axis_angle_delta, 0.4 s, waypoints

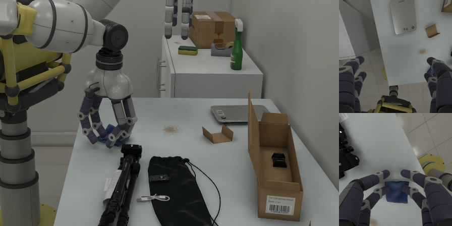R 589 -262 35, -5 0 -100, -100 7 5, 34, tips 29 -30 235, 29 30 235, -29 33 235, -29 -30 235. L 649 188 323, 0 0 -100, 30 -95 0, 202, tips 29 117 235, 29 -117 235, -29 -117 235, -29 117 235. Camera 1399 -1693 724, -36 87 -35, 92 39 3

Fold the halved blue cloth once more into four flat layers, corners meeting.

right position: -0.5 0.0 0.0; rotation: -0.84 -0.55 -0.06 0.2; gripper: 4.1; thumb: 0.0 -0.3 0.0; index: 0.0 0.4 0.0; middle: 0.0 0.5 0.0; ring: 0.0 -0.5 0.0
left position: 0.0 0.0 0.0
